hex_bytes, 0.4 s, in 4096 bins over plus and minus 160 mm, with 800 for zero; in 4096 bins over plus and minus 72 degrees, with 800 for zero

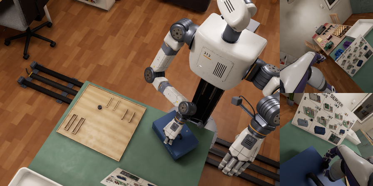R 208 1372 524, -3 100 -4, -66 -5 -75, 19, tips 9 31 123, 25 62 125, 5 67 126, -10 43 56, -22 42 51. L 337 884 284, 0 100 0, 62 0 79, 96, tips 15 12 123, 21 -106 124, 4 -106 125, -13 -107 122, -28 -104 102. Base. Camera 1487, 2 86 51, 100 -3 0

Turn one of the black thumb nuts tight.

7F380A80A800836387AF983F7BC80D7F683C80D80D80A7FE8037DC8627F47FE83C800800800800800800000800800800800800800800800800800800800800800800800800800
